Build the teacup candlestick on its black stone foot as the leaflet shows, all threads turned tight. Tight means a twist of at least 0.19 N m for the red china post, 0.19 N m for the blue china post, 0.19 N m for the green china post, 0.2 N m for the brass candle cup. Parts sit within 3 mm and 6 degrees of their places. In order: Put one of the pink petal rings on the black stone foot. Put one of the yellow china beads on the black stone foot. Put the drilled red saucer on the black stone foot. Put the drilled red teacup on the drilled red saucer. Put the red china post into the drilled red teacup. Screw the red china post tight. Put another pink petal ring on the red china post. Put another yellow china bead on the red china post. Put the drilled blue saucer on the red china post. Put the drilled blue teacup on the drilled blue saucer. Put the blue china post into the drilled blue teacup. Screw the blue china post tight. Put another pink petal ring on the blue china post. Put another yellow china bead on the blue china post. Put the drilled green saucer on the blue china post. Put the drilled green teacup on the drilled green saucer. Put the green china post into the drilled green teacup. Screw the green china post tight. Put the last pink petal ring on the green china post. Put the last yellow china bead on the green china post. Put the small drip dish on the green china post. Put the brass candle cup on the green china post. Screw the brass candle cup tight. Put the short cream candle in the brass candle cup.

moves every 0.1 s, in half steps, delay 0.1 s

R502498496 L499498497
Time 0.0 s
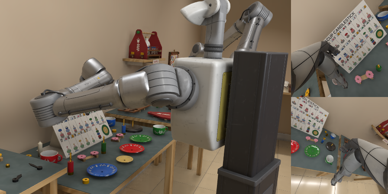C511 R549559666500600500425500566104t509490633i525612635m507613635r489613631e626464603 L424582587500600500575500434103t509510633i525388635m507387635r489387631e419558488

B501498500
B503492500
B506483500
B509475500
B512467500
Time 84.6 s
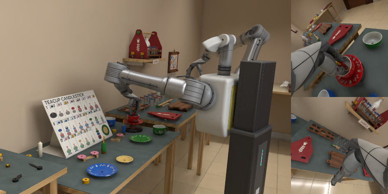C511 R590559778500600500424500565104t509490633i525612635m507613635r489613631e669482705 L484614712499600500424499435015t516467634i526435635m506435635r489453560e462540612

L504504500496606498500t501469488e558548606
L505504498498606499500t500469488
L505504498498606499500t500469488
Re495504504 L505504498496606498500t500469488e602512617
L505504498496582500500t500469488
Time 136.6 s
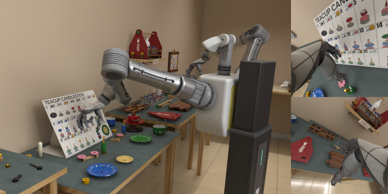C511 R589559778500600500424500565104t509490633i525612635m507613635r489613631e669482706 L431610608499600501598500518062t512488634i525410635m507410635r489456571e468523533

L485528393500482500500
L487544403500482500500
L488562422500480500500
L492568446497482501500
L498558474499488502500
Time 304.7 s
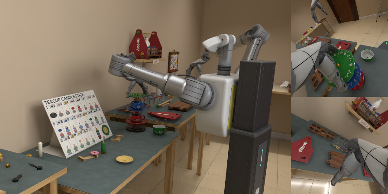C511 R589559778500600500424500565104t509490633i525612635m507613635r489613631e669482705 L489586713508600495417504444103t508516629i525379629m506376627r489378627e467530618

Lt498472504
Lt498483503i498509503m500504501r501506502
L502502496t500497501i500502501m500501500r500501500
Lt500501500i500499500m500499500r500499500
L500502496t500501499i500500499m500499499
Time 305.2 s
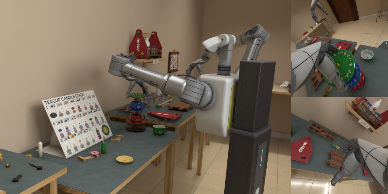C511 R589559778500600500424500565104t509490633i525612635m507613635r489613631e669482705 L489586713508600495417504444103t508517629i526378629m506376627r489377626e467530618

Lt500501499i500500499m500499499r500500499
Li500499499r500499499
Lt499504499i500496497m500496497r500496496
Lt498513495i499491493m500491493r500490492
Li499491493m500491494
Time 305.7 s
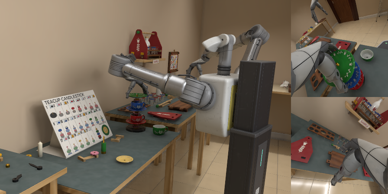C511 R589559778500600500424500565104t509490633i525612635m507613635r489613631e669482705 L489586713508600495417504444103t508521627i526374626m506373624r489374623e466531618

Lt499507496i499495496
L501492498i500499500m500499500
L501476498t500500499m500501502
L503456495500498500500m500502502
L504440488501494503500
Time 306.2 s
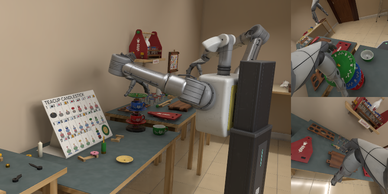C511 R589559778500600500424500565104t509490633i525612635m507613635r489613631e669482705 L489583713508600495417504444103t506531622i525368621m506366621r489366617e467530618

L508436475501490503500e500456473
L518448451502486501500e491452444
L527468426502482501500e483454415
L534492407501478503500e482458399
L538512400501476503500e487464394
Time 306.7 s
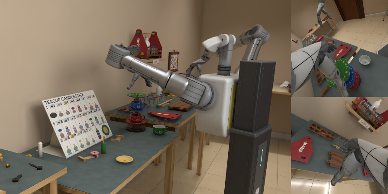C511 R589559778500600500424500565104t509490633i525612635m507613635r489613631e669482705 L493572701507600497425503434103t506531622i525368622m506367621r489366617e465519605

L538528403502476501500e493470400
L536548413500476500500e498478416
L527570430499478502500e500488444
L524584454501482503500e501492476
L530592481501486503500e503494515
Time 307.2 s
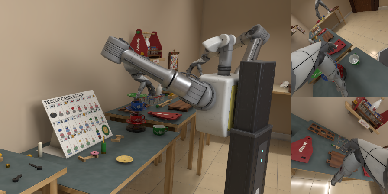C511 R590559778500600500424500565104t509490633i525612635m507613635r489613631e669482706 L502584680505600499441502419103t506531622i525368622m506367621r489366617e463510581

L544588507501492503500e508492554
L559574530e515494584
L569562544501500503500e514508599
L575558552502502505500e503544596
L567562550e488580584
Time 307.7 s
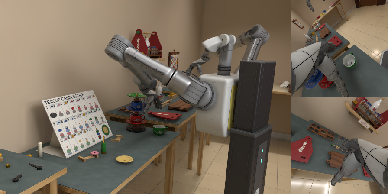C511 R590559778500600500424500565104t509490633i525612635m507613635r489613631e669482706 L515604686502600498445500416103t506531622i525368622m506367621r489366617e466509595

L549572541503500504500e479608563
L531570527504496502500e477612540
L515558514
L504536505504496502500
L502518501
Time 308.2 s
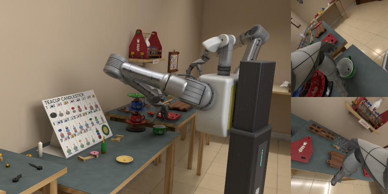C511 R589559778500600500424500565104t509490633i525612635m507613635r489613631e669482705 L525621693500600499446499416103t506531622i525368622m506367621r489366617e463531609

hold
hold
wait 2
L499498497
Lt500499501i500501502m500501501r500501501
Lt501494504i500507506m500505504r499519507
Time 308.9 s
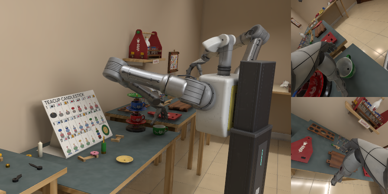C511 R589559778500600500424500565104t509490633i525612635m507613635r489613631e669482705 L525623694500600500447500415103t506531622i525368622m506367621r489366617e462535609

Lt501486508i501513510m500511509r498560501
Lt502482510i501515510m500516512r500583471
Lt502485507i500514507m500515509r501566451
Li500509504m500510505r503530459
Lr501506481
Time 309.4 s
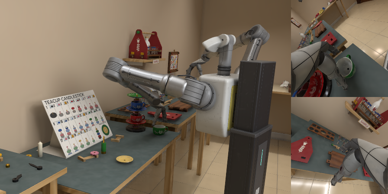C511 R589559778500600500424500565104t509490633i525612635m507613635r489613631e669482705 L525623694500600500447500415103t509512632i525385634m506385634r488454585e462535609

Lr501501493
Lt501496501i500503501m501502501r500501494
L501504498t501493501i500505501m501505501
L501512498t501493500m500505500r500500498
L501520498t501495500i500504500m500504500
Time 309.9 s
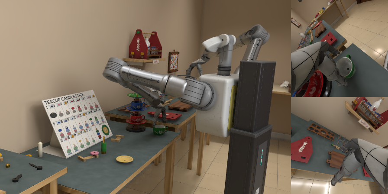C511 R589559778500600500424500565104t509490633i525612635m507613635r489613631e669482705 L525623694500600500447500415098t510505634i526391636m507390636r489457571e462536609

L501524498t501496500i500503500m500504500
L499524497t501494501i500503500m500505500
L499520497i500504500
L501512498t501495500m500504500
Li500503500m500505500
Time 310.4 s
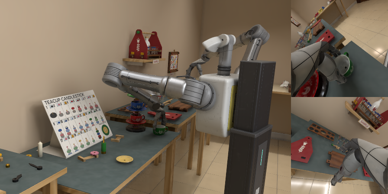C511 R589559778500600500424500565104t509490633i525612635m507613635r489613631e669482705 L525629694500600500447500415083t511497634i525397636m507397635r489456571e461542610

Li500503500m500505500
Lt501496500i500503500m500505500
Li500503500m500505500
Lt500501500i500503500m500505500
Lt500502500i500503500m500505500
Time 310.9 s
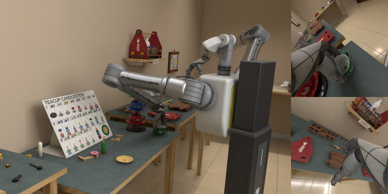C511 R589559778500600500424500565104t509490633i525612635m507613635r489613631e669482705 L525630694500600500447500415074t511493634i525402636m507404636r489456571e461543610

Li500503500m500499500
Li500503500
Li500503500m500498500
Li500503500
Li500503500
Lt500492501i500502500m500504500r500500499
Lt501483500i500506500m500508499r500500497
Lt501475498i499510499m500512498
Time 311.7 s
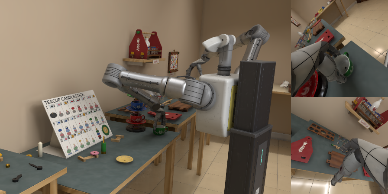C511 R589559778500600500424500565104t509490633i525612635m507613635r489613631e669482705 L525630694500600500447500415073t511495634i525407636m507404636r489456571e461543610

Lt501477498i499511499r500500497
Lt501477497i499513499m500512498r500500497
Lt501477498r500500497
Lt501477498r500500497
Lt501477498r500499497
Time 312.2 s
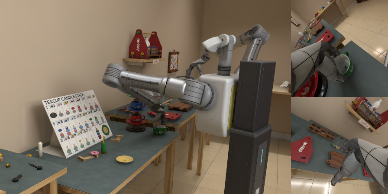C511 R589559778500600500424500565104t509490633i525612635m507613635r489613631e669482705 L525630694500600500447500415069t512492634i526407635m507407635r489456566e461543610

Lt501477498r500499497
Lt501477498r500499497
L501496498t501477498
Lt501477498r500499498
Lt501477498
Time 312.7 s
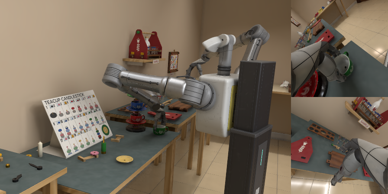C511 R589559778500600500424500565104t509490633i525612635m507613635r489613631e669482705 L525629694500600500447500415069t512492634i526407635m507407635r489455562e461543610

Lt501477498r500498499
Lt500477498
L501490498t500477498
L501474498t500477498
L501452498500498500500t500477498
L499424497t500477498
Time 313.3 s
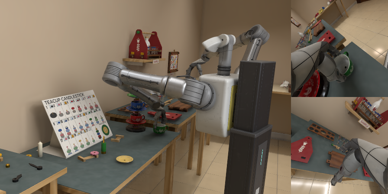C511 R589559778500600500424500565104t509490633i525612635m507613635r489613631e669482705 L525626694500600500447500415069t512492634i526407635m507407635r489453560e461541610

L499404497500496500500t500477498e519400489
L498392499500496500500t500477498
L497390501500496500500t500477498
L496388503500496500500t500477498
L493388505500494500500t500477498
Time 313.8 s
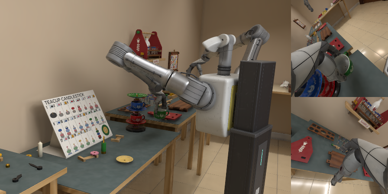C511 R589559778500600500424500565104t509490633i525612635m507613635r489613631e669482705 L525601695500600500450500413069t512492634i526407635m507407635r489453560e466516606

L490390511500494500500t500477498
L485394517500494500500t500477498
L474406525498494499500t500477498
L461418532t500477498e505490498
L445436537t500477498m500511499e495510506
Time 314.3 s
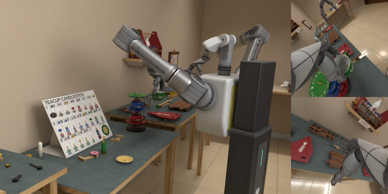C511 R590559778500600500424500565104t509490633i525612635m507613635r489613631e669482706 L520574700500600500454500411069t512492634i526407635m507407635r489453560e474498600

L428454540t500477498e486528513
L412476540t500477498e479542519
L404492538t500477498e480546521
L406504535502496501500t500477498e484542523
L420510529502494501500t500477498e489536521
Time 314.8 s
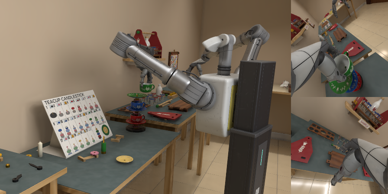C511 R589559778500600500424500565104t509490633i525612635m507613635r489613631e669482705 L499566711501600499455500411069t512492634i526407635m507407635r489453560e471505603

L443512518t500477498e493526519
L469512509502496501500t500477498
L487506503t500477498i498513500
Lt500477498
Lt500477498
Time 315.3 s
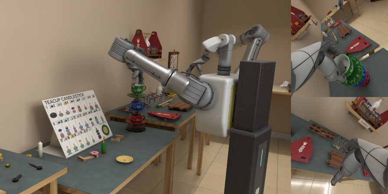C511 R589559778500600500424500565104t509490633i525612635m507613635r489613631e669482705 L488569715501600500458500409069t512492634i526407635m507407635r489453560e469511606

Lt500477498
L502498496t500477498
L502500496t500477498
L502502496t500477498
L502506496t500477498
L502508496t500477498
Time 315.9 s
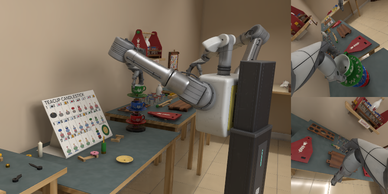C511 R589559778500600500424500565104t509490633i525612635m507613635r489613631e669482705 L488570715501600500458501409069t512492634i526407636m507407635r489453560e469511606

L502508496t500477498
L499508497t500477498
L499508497t500477498
L501508498t500477498
L502506496t499477498
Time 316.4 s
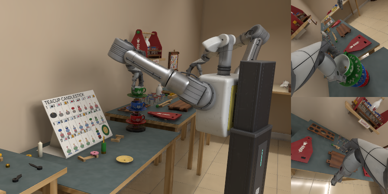C511 R589559778500600500424500565104t509490633i525612635m507613635r489613631e669482705 L488573715501600500458500409069t512492634i526407636m507407635r489453560e468512606

L500506496t499477498
L500508496t499477498
L501506498t499477498
L501502498t499477498
Lt499477498
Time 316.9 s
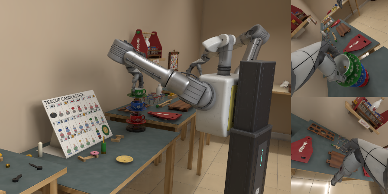C511 R589559778500600500424500565104t509490633i525612635m507613635r489613631e669482705 L488575715501600500458501409069t512492634i526407636m507407635r489453560e468513606

Lt499477498
Lt499477498
Lt499477498
Lt499477498
L500500496t499477498
Lt499477498
Lt499477498
Lt499477498
Lt499477498
Lt499480499i499511500m500509499
Lt499492500i500505500m500504500
Lt500501500i500499500m500499500
hold
L500500496m500499500
Lt500501500i500499500
Lt500502500i500498500m500498500
L499486497t499506500i500494500m500494500r500501502
L499470497t499507500i500492500m500490500r500502506
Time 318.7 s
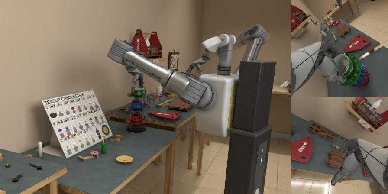C511 R589559778500600500424500565104t509490633i525612635m507613635r489613631e669482705 L488575715501600500458500409075t511495634i526403636m507403635r489453560e468513606

L499462493m500493500r500503507
L497468483500498500500m500497500r500502507e505482489
L489474461500492500500r500501505
L476476436500488500500m500501500
L470478413500486500500r500500502
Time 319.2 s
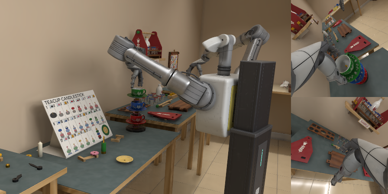C511 R589559778500600500424500565104t509490633i525612635m507613635r489613631e669482705 L486568710501600500461500408089t510502634i526396636m507396636r489456570e468509602

L465480401500484500500e493478404
L463490396500482500500e495484401
L463500396497484501500e497492400
L463518400497486501500e496506406
L463534405498486499500e498516411
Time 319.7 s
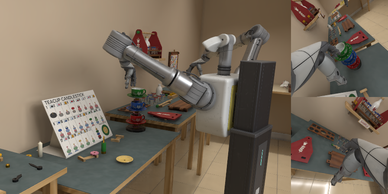C511 R590559778500600500424500565104t509490633i525612635m507613635r489613631e669482706 L477565684500600500475500403089t510502634i526396636m507396636r489456571e466504575

L464550408498490499500e497524418
L466558413498494499500e498530425
L468560414e501532428
L470560413500504500500e502536429
L471556411499508502500e506534431
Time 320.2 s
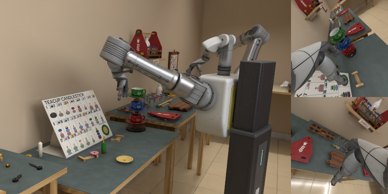C511 R589559778500600500424500565104t509490633i525612635m507613635r489613631e669482706 L468580661500600500481500402089t510502634i526396636m507396636r489456571e466511552

L472556409499510502500e511530434
L472554409498510499500
L472552409498512499500
L470550408498514499500
L471550407499514502500
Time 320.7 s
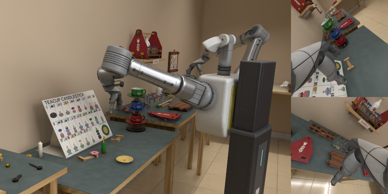C511 R589559778500600500424500565104t509490633i525612635m507613635r489613631e669482706 L460594637500600500472500404089t510502634i526396636m507396636r489456571e470519534

L473550408499514502500
L475550409498514499500
L474550415498514499500
L476548420497514501500
L480540438497510501500
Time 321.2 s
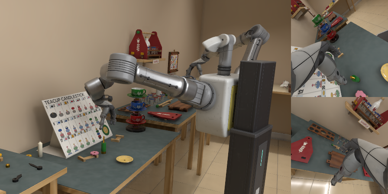C511 R589559778500600500424500565104t509490633i525612635m507613635r489613631e669482706 L452608614500600500460500409089t510502634i526396636m507396636r489456571e475525520

L488528458500506500500
L497516480500504500500
hold
hold
hold
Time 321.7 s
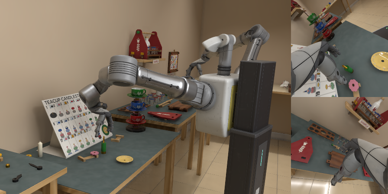C511 R589559778500600500424500565104t509490633i525612635m507613635r489613631e669482706 L450614606500600500456500410089t510502634i526396636m507396636r489456571e477527518

L501498498
Lm500501500
Lt501496500i500504500m500504500
Lt501493500i500507500m500508500
Lt502490500i500510500m500510500
